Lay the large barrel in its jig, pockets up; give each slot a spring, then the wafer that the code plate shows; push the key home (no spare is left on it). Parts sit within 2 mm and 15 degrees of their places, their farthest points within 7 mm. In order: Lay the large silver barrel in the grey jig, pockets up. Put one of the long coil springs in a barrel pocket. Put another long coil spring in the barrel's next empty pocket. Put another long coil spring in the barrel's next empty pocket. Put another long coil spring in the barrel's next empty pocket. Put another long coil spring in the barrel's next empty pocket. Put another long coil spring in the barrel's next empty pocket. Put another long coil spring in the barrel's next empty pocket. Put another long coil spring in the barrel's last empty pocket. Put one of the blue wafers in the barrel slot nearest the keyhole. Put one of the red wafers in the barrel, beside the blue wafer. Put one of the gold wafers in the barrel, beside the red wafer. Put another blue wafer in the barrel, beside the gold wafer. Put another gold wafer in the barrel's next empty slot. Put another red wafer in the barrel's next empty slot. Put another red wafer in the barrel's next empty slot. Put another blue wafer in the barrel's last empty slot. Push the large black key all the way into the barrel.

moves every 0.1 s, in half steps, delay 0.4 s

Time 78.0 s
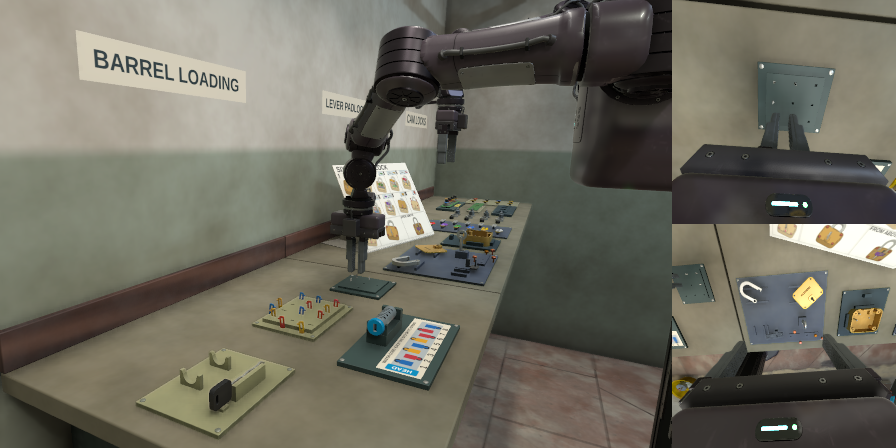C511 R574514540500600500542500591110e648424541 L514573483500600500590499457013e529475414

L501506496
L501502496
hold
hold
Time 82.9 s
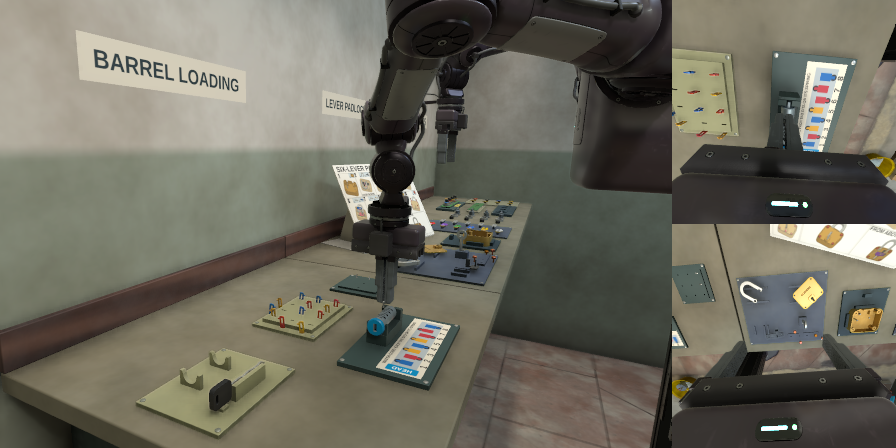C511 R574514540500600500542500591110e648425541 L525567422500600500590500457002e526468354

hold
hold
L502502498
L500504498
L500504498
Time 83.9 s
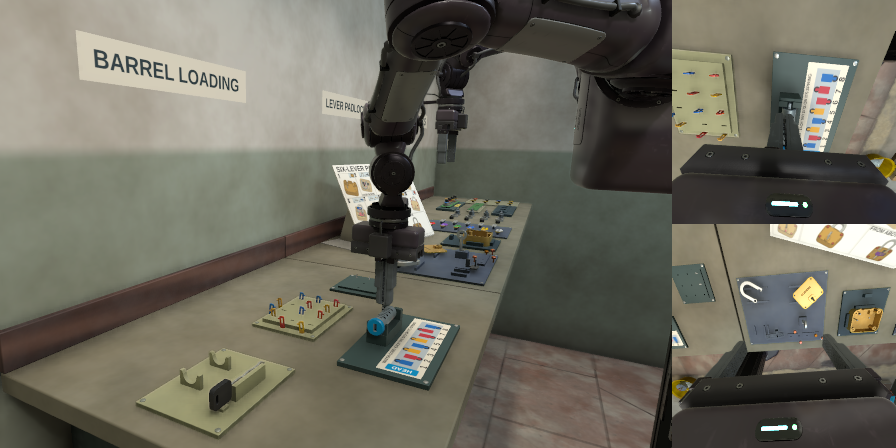C511 R574514540500600500542500591110e648425541 L524568422500600500590500457002e526468355

L502502498
L502500498
hold
hold
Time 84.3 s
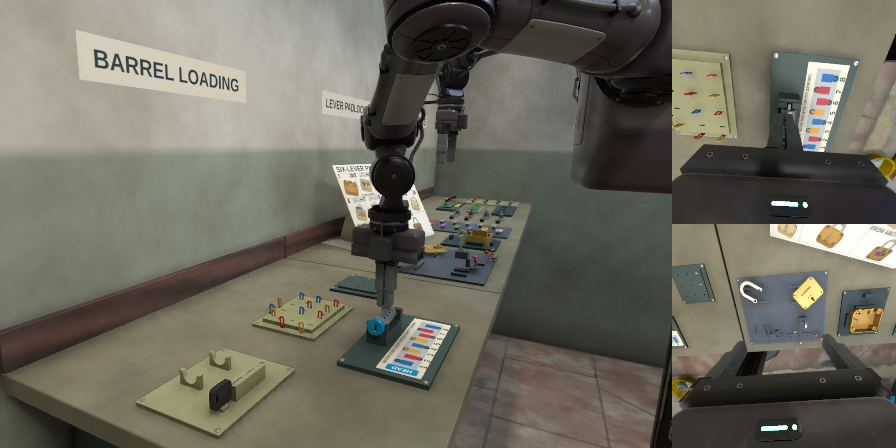C511 R574514540500600500542500591110e648425541 L525569422500600500590500457002e526469355

L502498500500500500511
hold
hold
hold
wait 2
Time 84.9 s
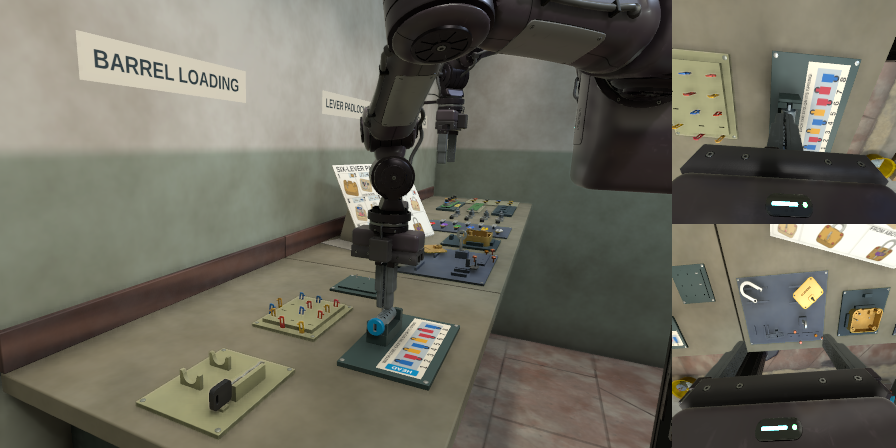C511 R574514540500600500542500591110e648425541 L525569422500600500590500457002e526469355

L502494498
L502486498e500490500
L502482510e496484509
L502482528
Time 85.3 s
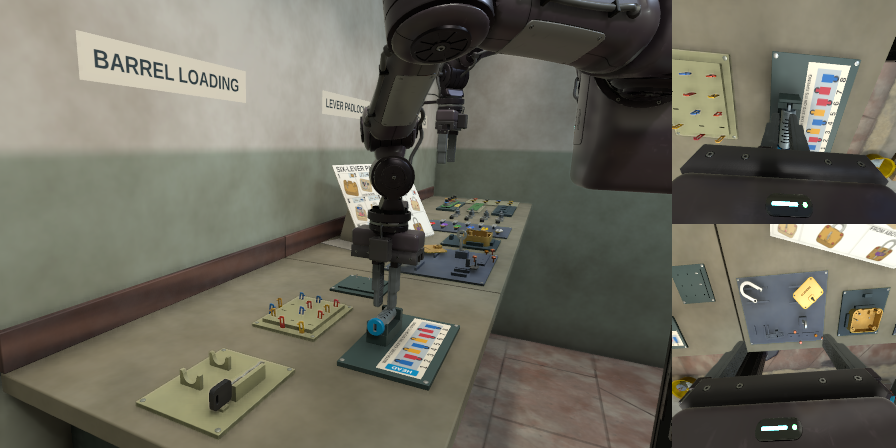C511 R574514540500600500542500591110e648425541 L525569422500600500590500457013e526469355

L499486553
L500494576
L501500590
L501504592
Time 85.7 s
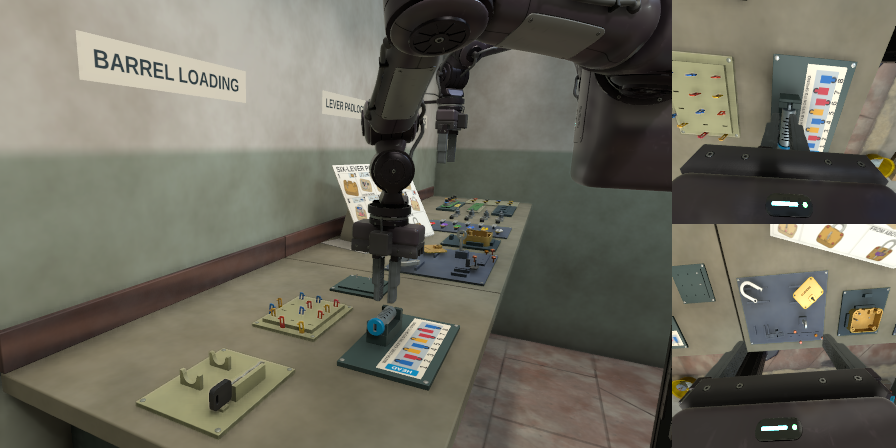C511 R574514540500600500542500591110e648424541 L525567424500600500590500457013e526467356

L501504590
L500506588e501504592
L500508588
L501510590
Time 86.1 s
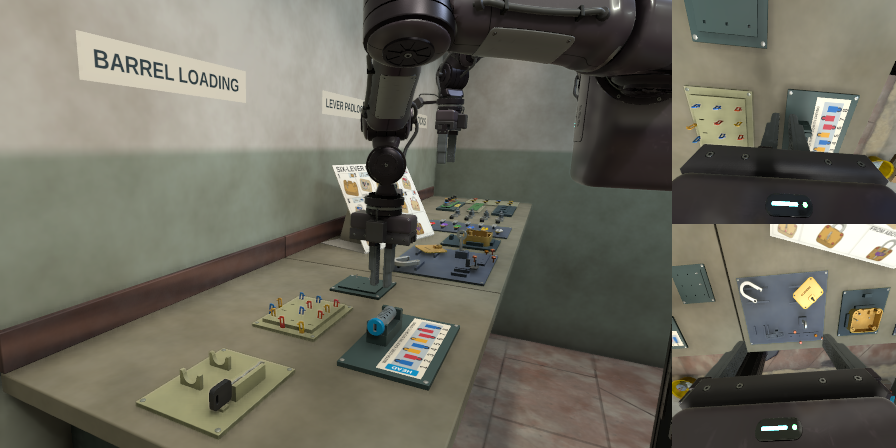C511 R574514540500600500542500591110e647424541 L524566441500600500590500457013e522467371

L501512590
L500514586
L500518584
L499522582
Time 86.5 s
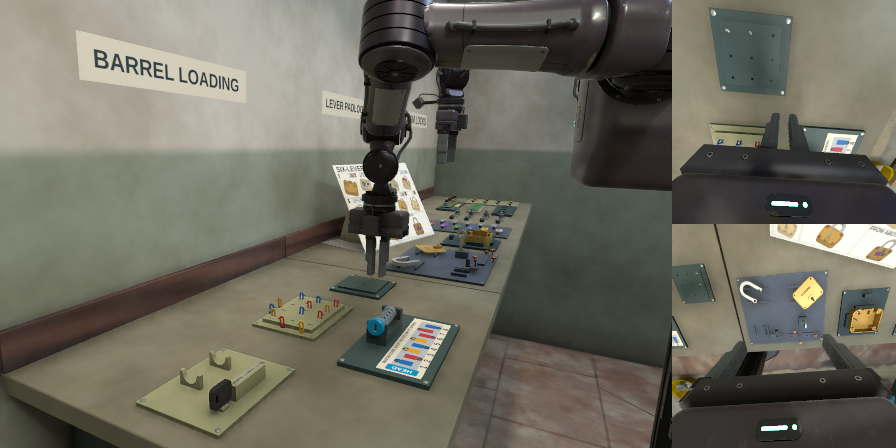C511 R574514540500600500542500591110e648424541 L524568462500600499590499457013e522469392

L501524569
L500524547
L499520525
L499518506
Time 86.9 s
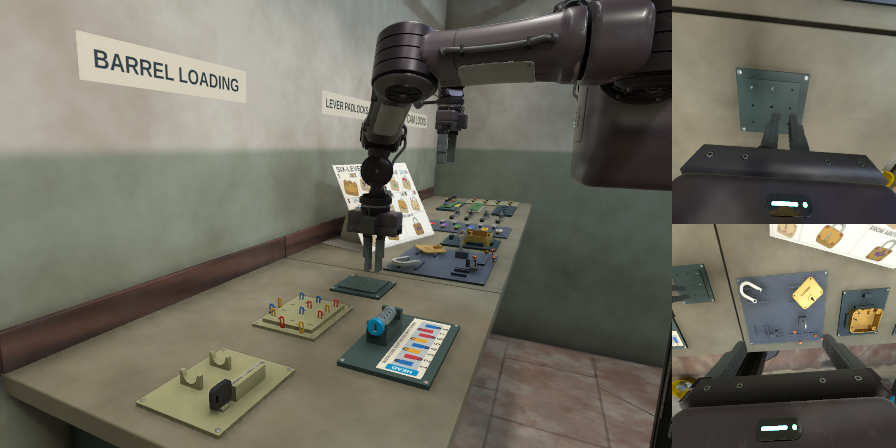C511 R574514540500600500542500591110e648424541 L524572482501600499590499457013e528474411

L502512498
L501506496
L501502496
hold
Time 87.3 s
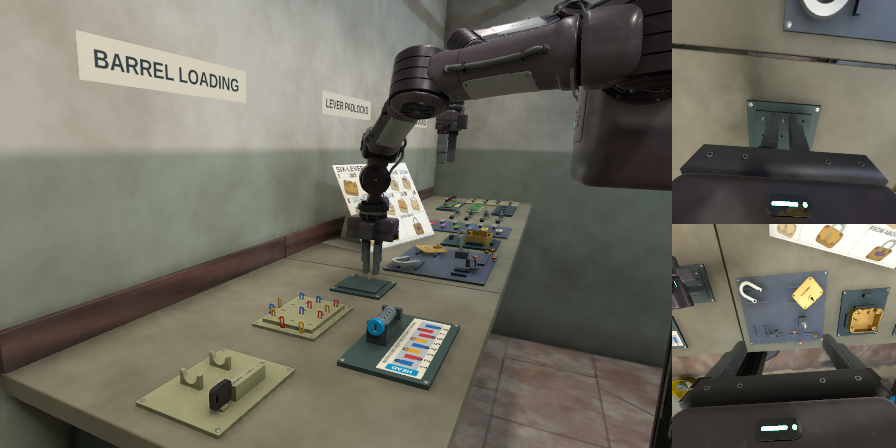C511 R574514540500600500542500591110e648424541 L524577492500600499590500457013e536478424

hold
hold
hold
hold
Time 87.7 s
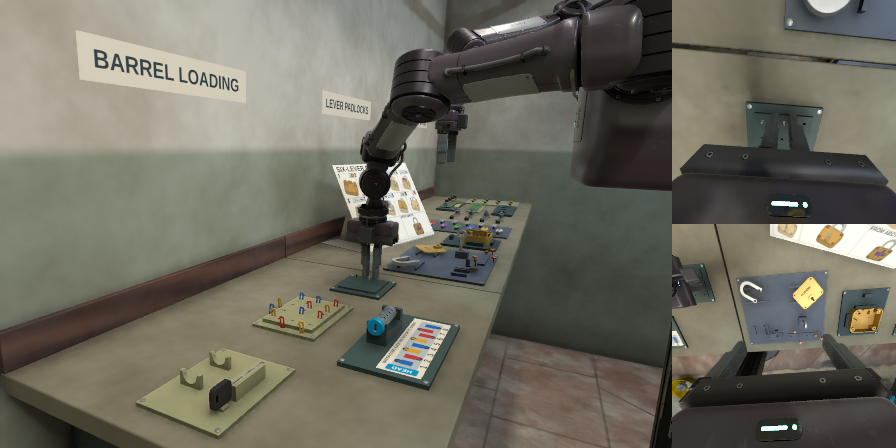C511 R574514540500600500542500591110e648424541 L523579492500600500590500457013e536480425

hold
L501498496
hold
hold
hold
L501498496500500500487
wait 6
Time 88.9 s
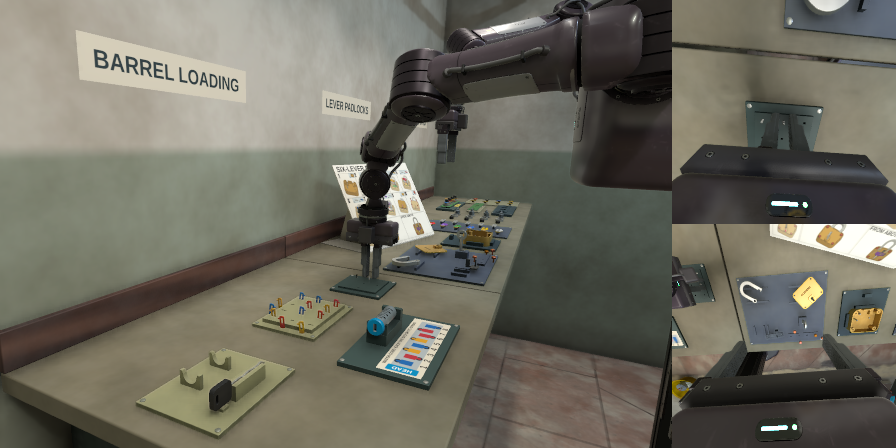C511 R574514540500600500542500591110e648424541 L523579491500600500590500457013e536480424

hold
L503492497
L503486497
L503476485
L503466467e477474470
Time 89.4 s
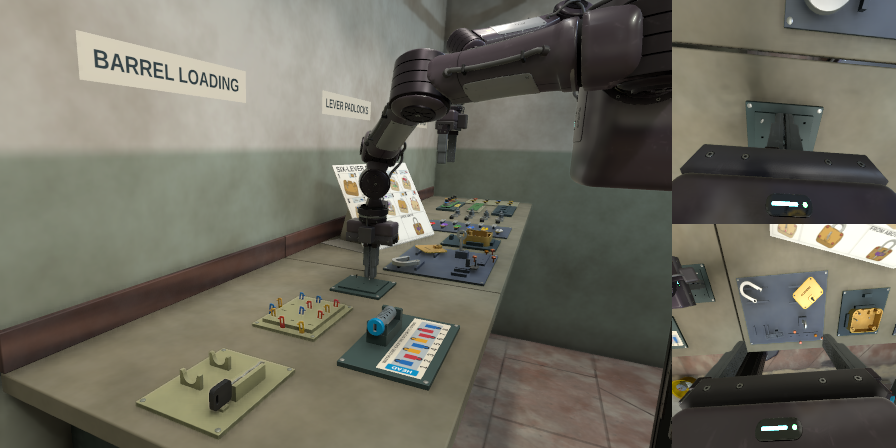C511 R574514540500600500542500591110e648424541 L523579491500600500590500457002e536480424

L504462444e466468448
L506466421e460474429
L505472409e462478418
L507478407
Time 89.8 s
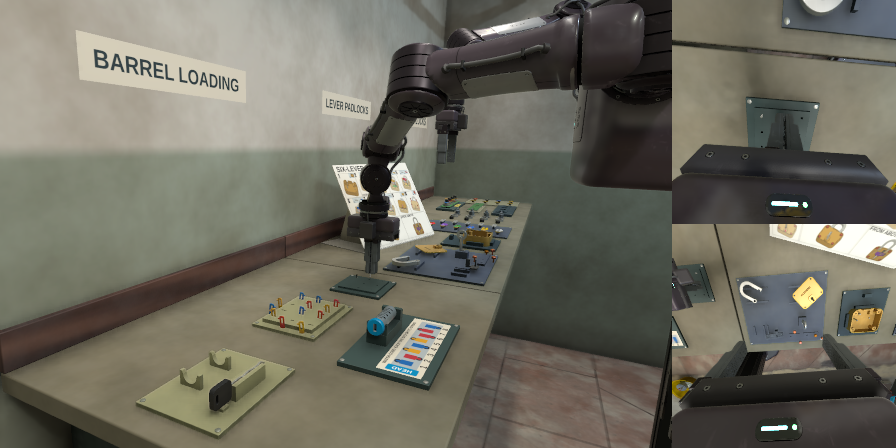C511 R574514540500600500542500591110e648424541 L524574488500600500590500457002e533476420

L509482408
L509482408
L508484406
L507486407
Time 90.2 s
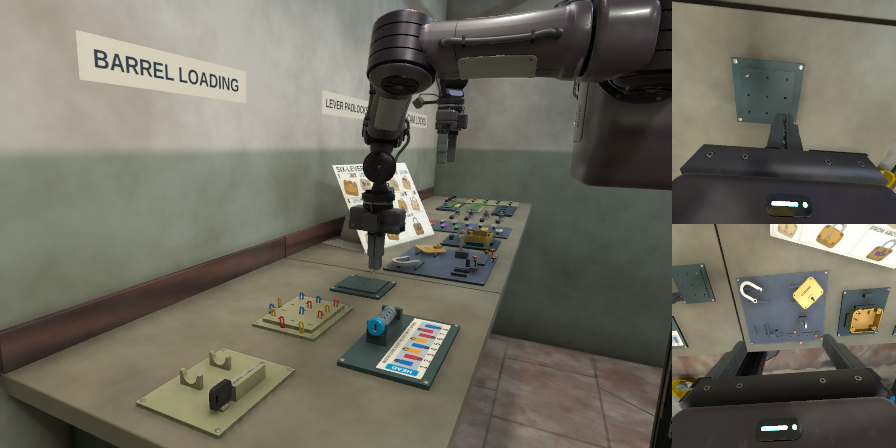C511 R574514540500600500542500591110e648424541 L525568470500600500590500457002e524470401

L507490407e500490416
L506492405e506490413
L507494407e512492412
L507498410e516496415
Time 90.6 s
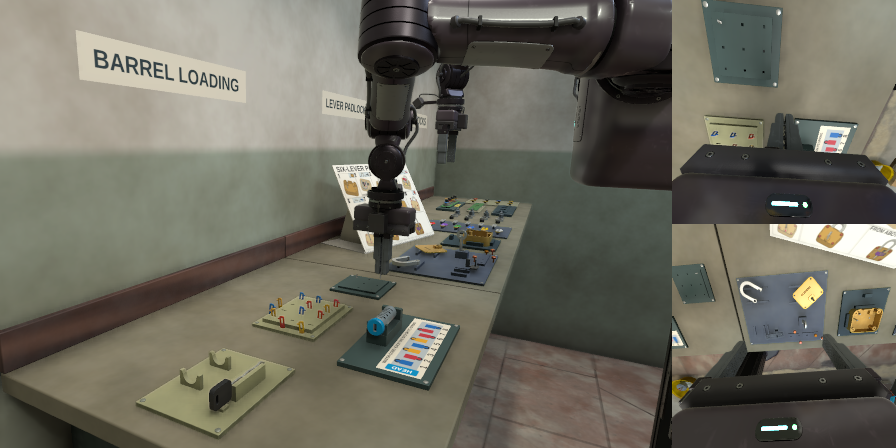C511 R574514540500600500542500591110e648424542 L526565452500600500590500457002e522469386

L506506423e517502435
L505512448
L504516471
L501512487
